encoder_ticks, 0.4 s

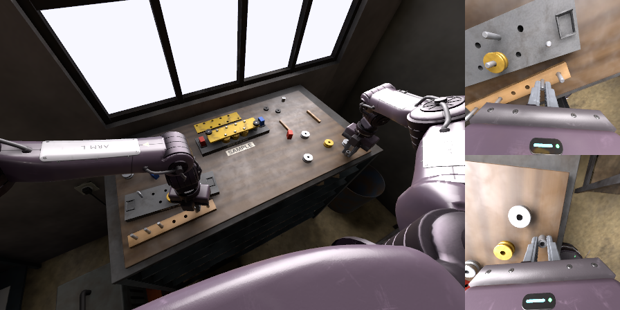R joints 83 59 -125 36 -60 30 -31, 444 -662 31, -1 0 -100, -96 -29 1, 17. L joints 92 13 -114 100 -67 -2 -26, 400 10 62, 0 0 -100, -39 -92 0, 8. Torso joints 836. Base. Camera 128 -28 660, 58 -20 -79, -32 -95 0
2988,2723,621,2452,1371,2390,1694,17,3099,2193,754,3189,1289,2028,1747,8,836,0,0,2048

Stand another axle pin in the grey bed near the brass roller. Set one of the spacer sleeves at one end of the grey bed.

3002,2729,620,2460,1360,2384,1689,0,3102,2196,757,3196,1286,2029,1750,0,836,0,0,2048
